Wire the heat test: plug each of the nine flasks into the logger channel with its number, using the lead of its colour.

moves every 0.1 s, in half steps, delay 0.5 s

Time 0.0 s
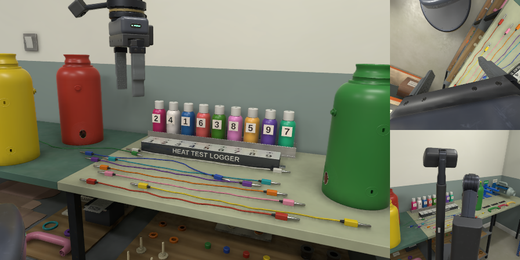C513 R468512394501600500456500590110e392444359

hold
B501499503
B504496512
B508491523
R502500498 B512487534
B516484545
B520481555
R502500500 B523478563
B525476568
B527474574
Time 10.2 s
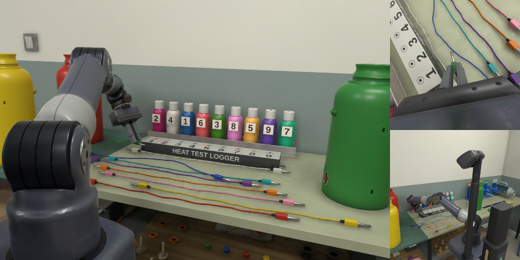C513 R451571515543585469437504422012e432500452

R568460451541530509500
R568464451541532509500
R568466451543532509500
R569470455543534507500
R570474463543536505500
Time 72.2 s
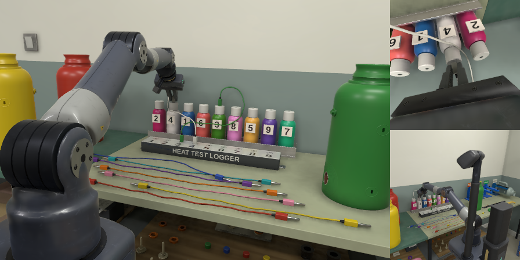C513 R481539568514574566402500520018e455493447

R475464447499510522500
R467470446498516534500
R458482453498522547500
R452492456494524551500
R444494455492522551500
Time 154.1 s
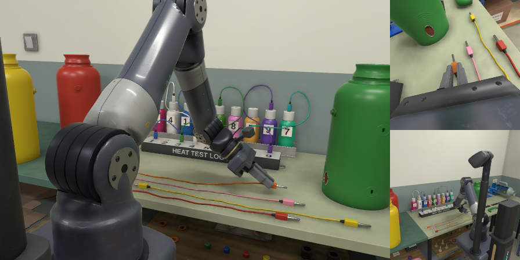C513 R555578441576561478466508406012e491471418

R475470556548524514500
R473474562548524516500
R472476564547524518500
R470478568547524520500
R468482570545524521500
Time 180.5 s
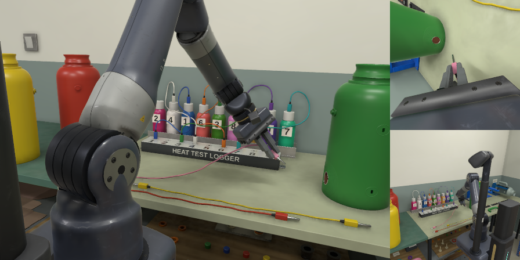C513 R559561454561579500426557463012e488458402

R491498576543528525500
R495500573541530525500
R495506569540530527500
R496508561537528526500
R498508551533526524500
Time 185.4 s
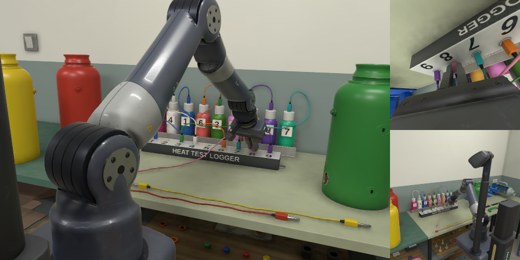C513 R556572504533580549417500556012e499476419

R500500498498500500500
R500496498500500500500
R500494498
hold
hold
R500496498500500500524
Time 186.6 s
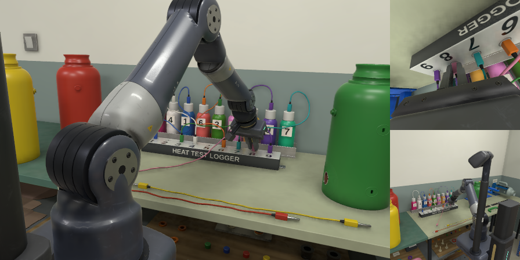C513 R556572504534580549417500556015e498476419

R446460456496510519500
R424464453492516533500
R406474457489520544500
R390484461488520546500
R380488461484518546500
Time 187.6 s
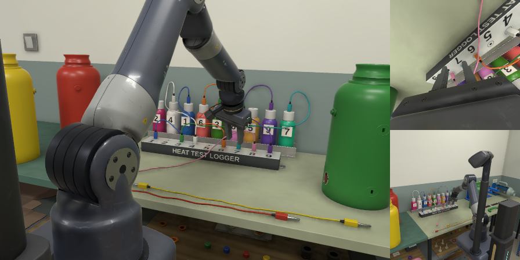C513 R534562491514591540430481568036e488462408

R377514471469502540500
R377518471465502541500
R382520472461502539500
R392524475460500537500
R403528480460500535500
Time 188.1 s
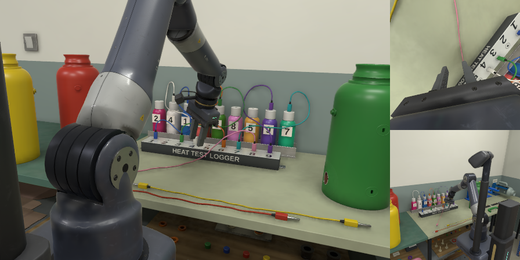C513 R500562482480596521448471580036e481459407

R417530482464498531500
R434528484469498524500
R448526486478496515500
R460526489485494508500
R473520491493494505500
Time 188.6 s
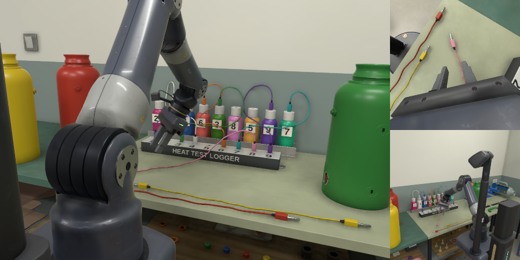C513 R466568474445583489459485590036e478468421

R485512494496498502500
R493504495
R498500496500500500500
hold
hold
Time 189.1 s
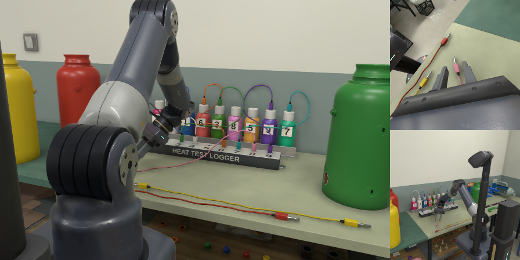C513 R451575471434569470457499590036e476477430

R502500500
hold
hold
hold
R503508496500496500487
R505520493500494500500
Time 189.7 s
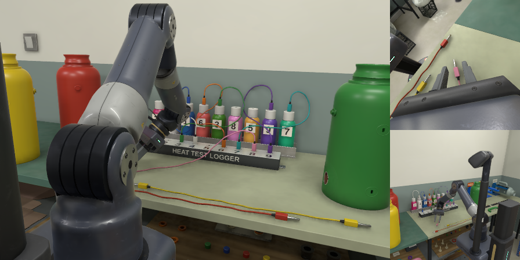C513 R449577471434567468456500590036e475479432

R505528495500494500500
R504526498
R500520498
R500512498
hold
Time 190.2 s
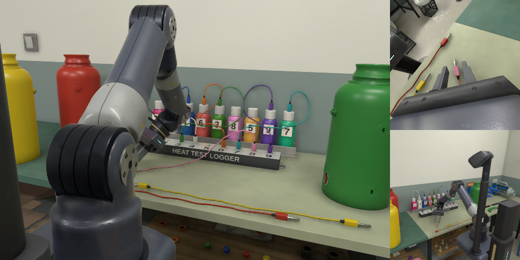C513 R449579471434567467454500589030e475479432

hold
R500498498500500500477
hold
hold
hold
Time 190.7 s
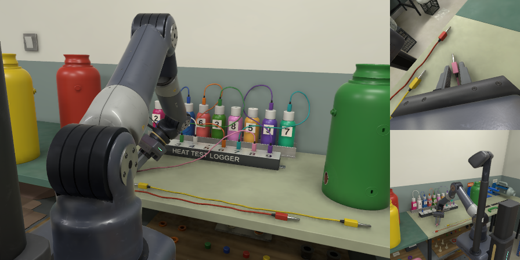C513 R450584470435567465453500588023e475483435

hold
hold
R502486498
R504468500504502500500
R511440505512502497500
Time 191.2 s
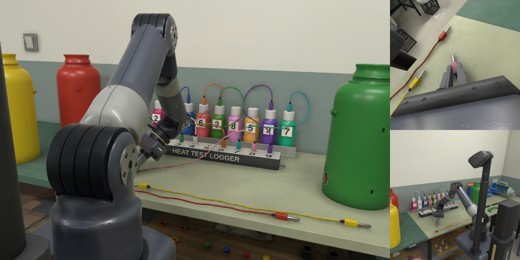C513 R450584470435567465453500588012e475483435

R518418512519500494500
R527406519529498490500
R533402524536494485500
R544402529542492481500
R551408536544492478500
R562416545543492474500
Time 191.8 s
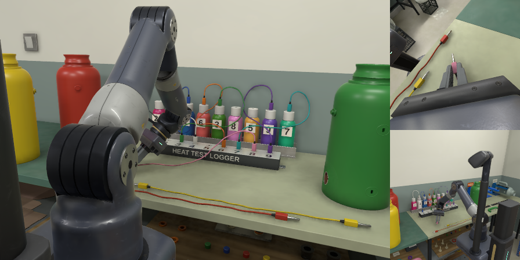C513 R451577471435569468454497589012e475478431

R571426552543492472500
R580438559541492471500
R589446565536492469500
R595456569532494470500
R597466570531494470500
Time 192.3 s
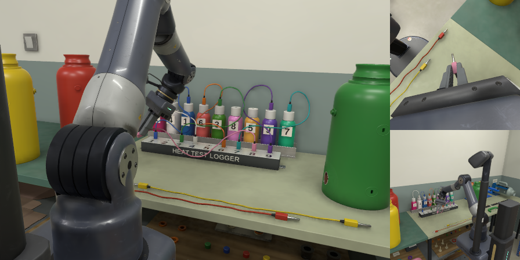C513 R461552478448585492447475581012e473461413

R602474574528494468500
R602480574526494468500
R604486574522494469500
R602490574520494469500
R602494576520494467500
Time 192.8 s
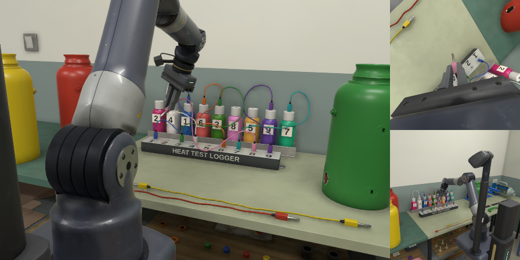C513 R483535495472594521433465566012e474457406

R600496574520492465500
R596500573518492466500
R592502571516492464500
R577502565514492468500
R564502557513492472500
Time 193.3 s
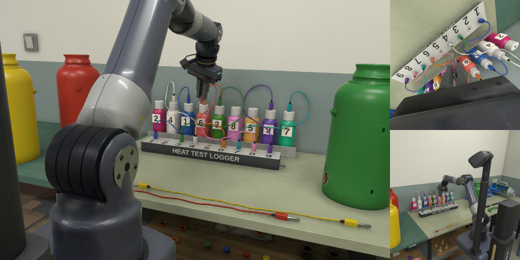C513 R511530515497591541420473554012e481464414

R548502546511494478500
R533504536508498487500
R521502524507500493500
R510502513
R502498504
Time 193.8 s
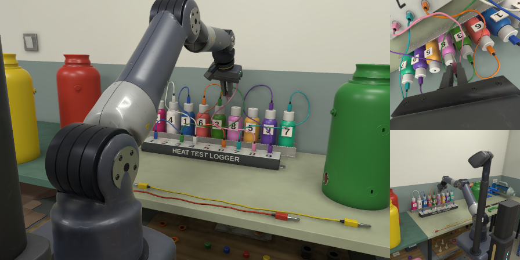C513 R536529535521581555411493544012e489477426

R500500500
hold
hold
hold
hold
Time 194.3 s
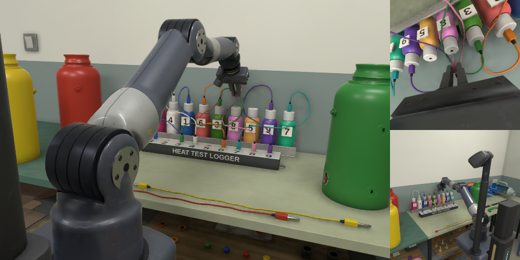C513 R545530544529574561409501542012e492486432

hold
R500500498
R500504496502502500500
R500508496
R500510496
R500516498
R500516498
R500510498
hold
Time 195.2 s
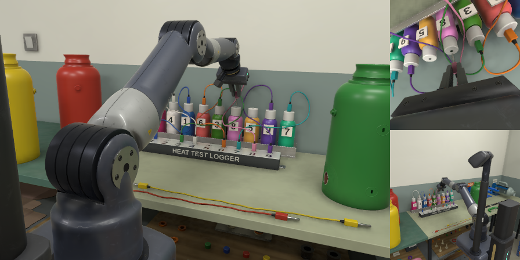C513 R545531544529574561409500542012e492487432

hold
R500510498
R500522498500500502500
R500526498498500502500
R500530498496500502500
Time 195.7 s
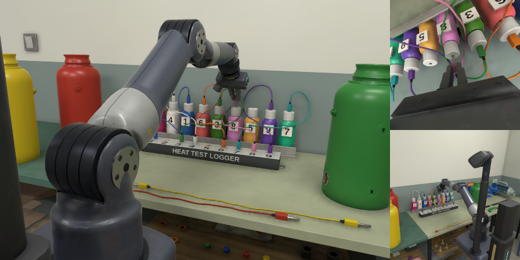C513 R545534544529574561410500543012e492486432

R500528498
R500532498494500503500
R500536498
R500538498
R500540498
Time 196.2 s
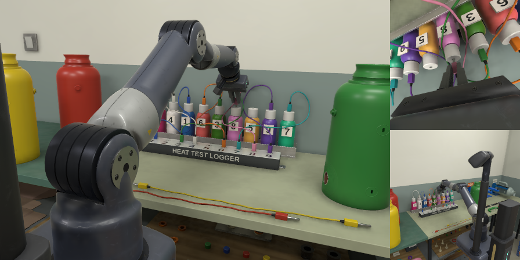C513 R545537544529573561410500543012e492487432

R500538498493498505500
R500540498
hold
hold
R500524498494500503500
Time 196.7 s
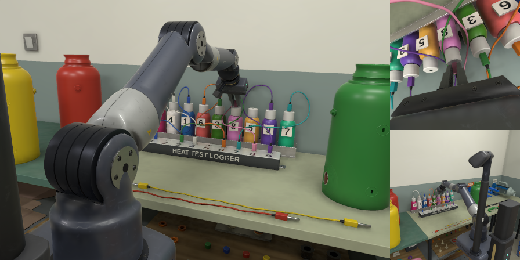C513 R545539544529573562410500543012e492488433

R500508498496500502500
R500500498498500502500
R500494498
R500494498500500500500
hold
hold
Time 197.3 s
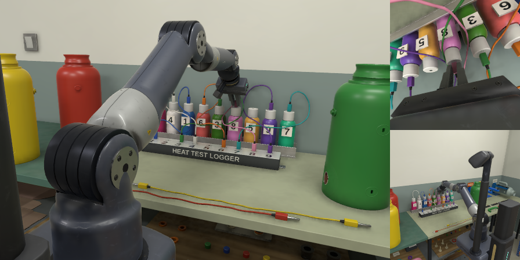C513 R545539544529573562409500542012e492487432

R500496498500500500524
R500498498
hold
R500500496
R497490488
R489478477500502502500
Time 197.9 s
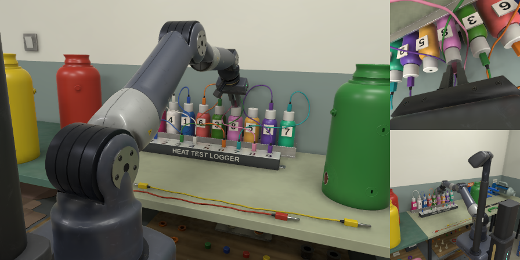C513 R545539544529574561409500542012e492487432

R476468457501504510500
R462462438500506520500
R450468424498512534500
R440482421498516545500
R433494418496518547500
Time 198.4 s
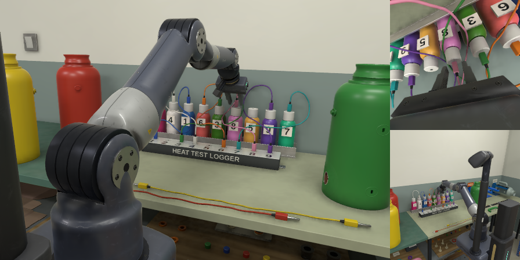C513 R544538543529574561409500542036e492486432

R431498414492518545500
R428504410489516544500
R426510410489516544500
R424516409489516544500
R424520411487514544500
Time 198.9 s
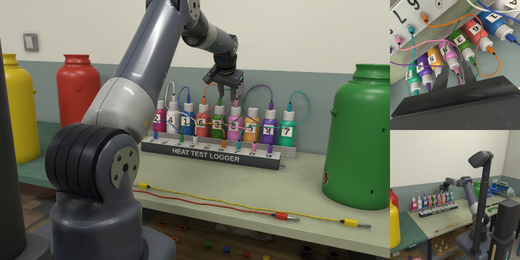C513 R531531525513580559418476551036e487469418

R424522411485516542500
R425526413483516542500
R427530414483516542500
R429536416481518543500
R431540418479520541500
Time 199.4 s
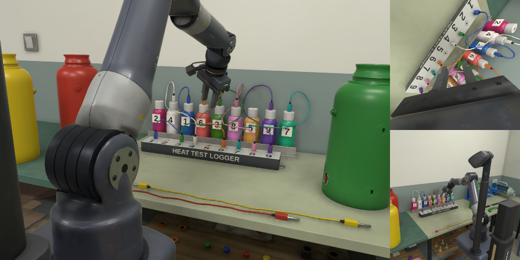C513 R512534501488585552442452566036e481457403

R434542424479520541500
R439544429477520543500
R443548433475520543500
R448552438473522542500
R453552443473522540500
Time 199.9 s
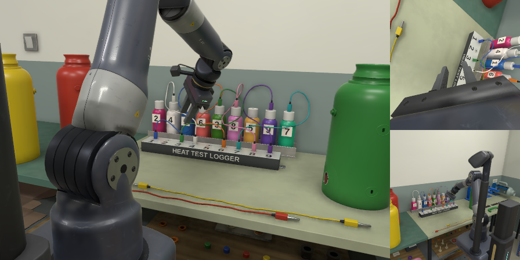C513 R492542479463582543474446580036e477451392

R457554449472520538500
R464556454472520536500
R469558462474516532500
R474554467477508523500
R481548474482504516500
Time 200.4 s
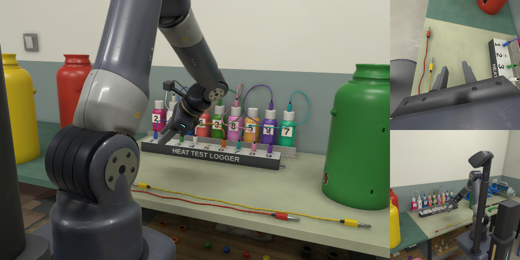C513 R476556461441572536511463592036e479451392

R486540482485502512500
R492528487491500507500
R495516493494498503500
R498508496
hold
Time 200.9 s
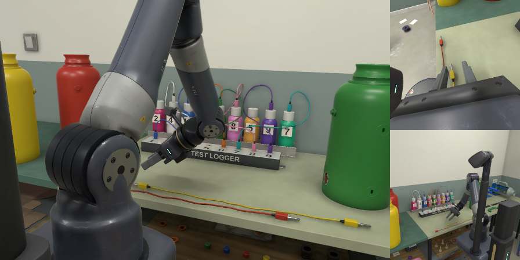C513 R467571450426561529531492595036e488459402

hold
hold
hold
R500512496500504500487
R499526492500508500500
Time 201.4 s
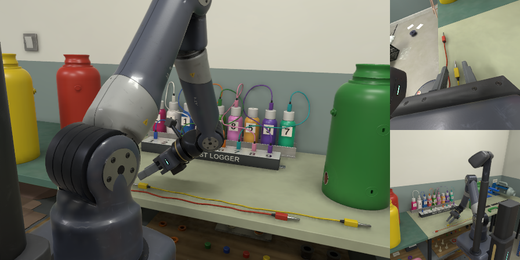C513 R465577448423559525531499595036e493464408

R499530494500506500500
R500528498
R500520500
R500512498
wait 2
R500500500500500498477
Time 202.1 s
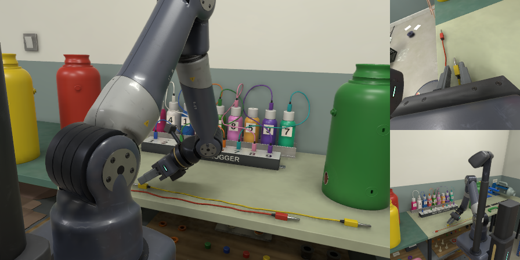C513 R465581447424559528534499594023e495467411

hold
hold
hold
hold
hold
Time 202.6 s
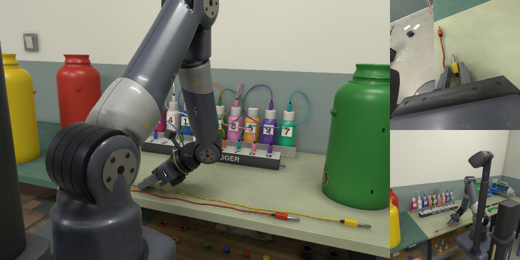C513 R465584447424559528534499594023e496469413

R500488498
R502474500502500498500
R507458509511494489500
R515450520521484477500
R520452528526476467500
R522456532527472460500
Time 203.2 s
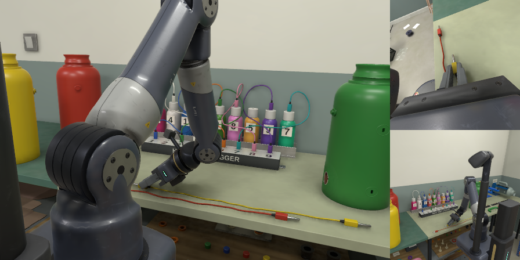C513 R465584447425560528534499594012e496469413

R527462537527470456500
R532464542527470456500
R538466550527470456500
R543468553525470457500
R548470561525470455500
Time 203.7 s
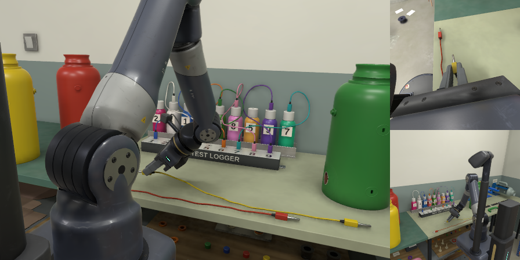C513 R468574451432567528523482596012e487459404

R553474568522472453500
R556478574522474453500
R558482577521472455500
R562484579518472453500
R565488583518472453500
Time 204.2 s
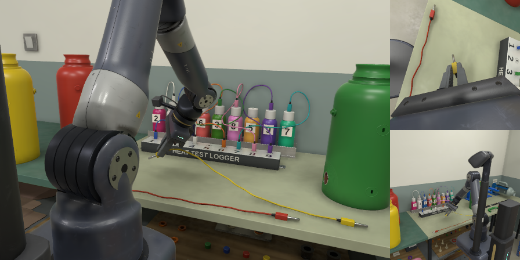C513 R477564463455584531483458589012e478453396

R563494583518474453500
R563498585516472454500
R560502579512472454500
R555508572511474456500
R546512561509476461500
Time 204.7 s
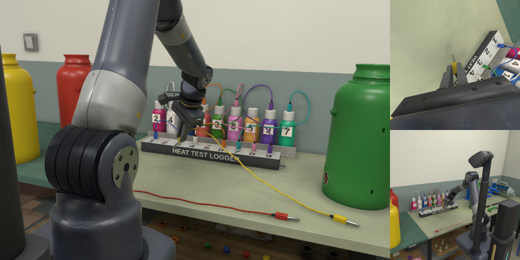C513 R493558484485590540442459570012e476454400

R536514550506478467500
R530516543505484475500
R523516535504490483500
R515514522
R507510511502498498500
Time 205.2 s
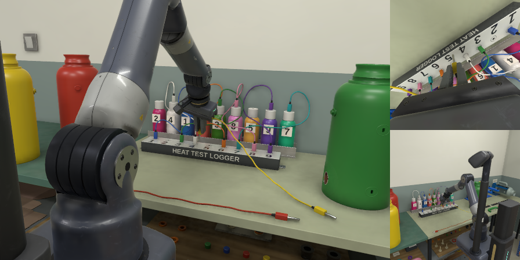C513 R509558506511586551413483547012e478461411

R504504503
R502502500500500500500
hold
hold
hold
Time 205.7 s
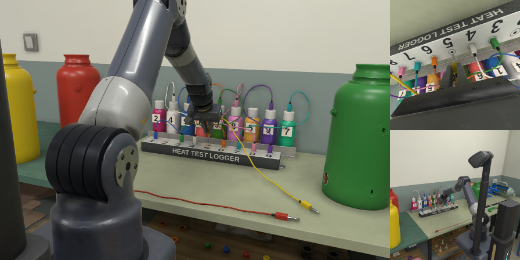C513 R517563518521580556406500535012e481468420

hold
hold
R498498496
R498500496
R500506498
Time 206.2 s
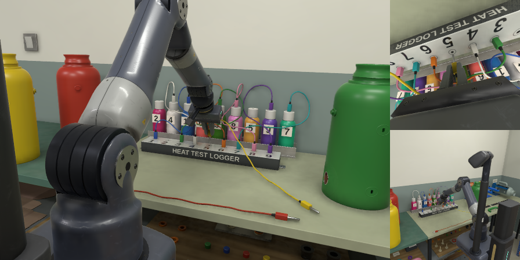C513 R517563518521580556406500534012e481469421

R500512498
R500514498
R500514496
R500510496
hold
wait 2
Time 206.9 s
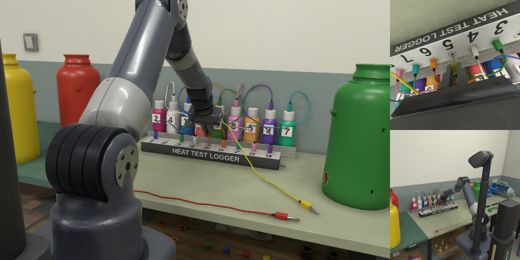C513 R517565518521580556406500534012e481469421

R500510498
R500522498
R500526498498500502500
R500524498496500502500
R500524498
R498526498
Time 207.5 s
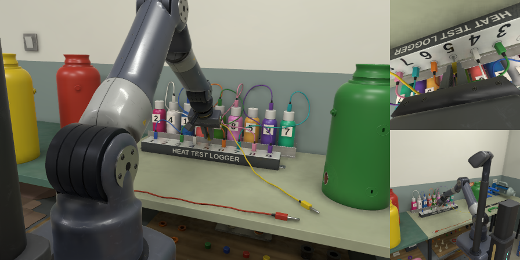C513 R517567518521580556406500534012e481470422

R500526498496500502500
R500524496
R500526496
R500530496494500503500
hold
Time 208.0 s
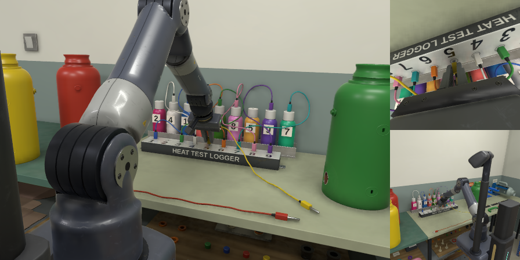C513 R517571518521580556406500534012e482472424

R500532498
hold
hold
R500518498494500503500
R500508498496500502500
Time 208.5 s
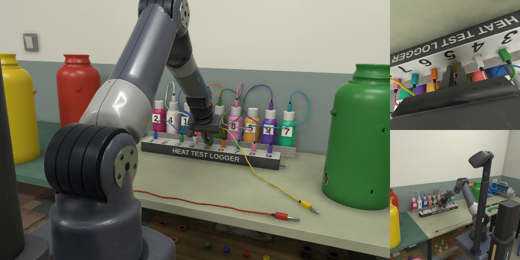C513 R517572518521580557406500534012e482473424

R500500498498500500500
R500494498500500500500
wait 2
R500496498500500500524
R500498498
hold
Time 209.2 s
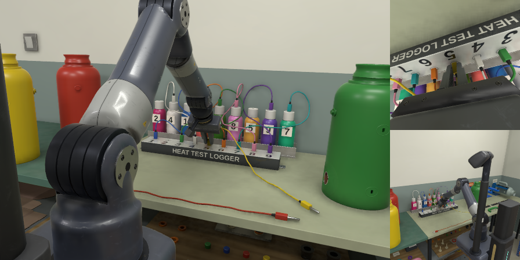C513 R517572518521580556406501534012e482473424

R500498496
R497488488
R493478477
R495468458496496497500
R499464444489490491500
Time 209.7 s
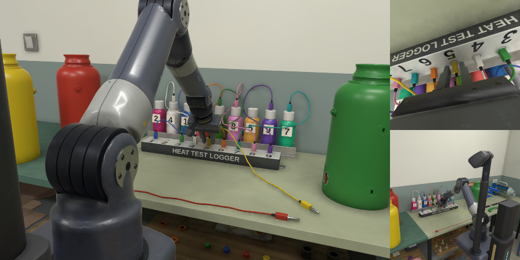C513 R517572518521580556406501534029e482472424

R511466430478482485500
R525474422467476480500
R540482414463474478500
R549486409461476479500
R557490404459480481500
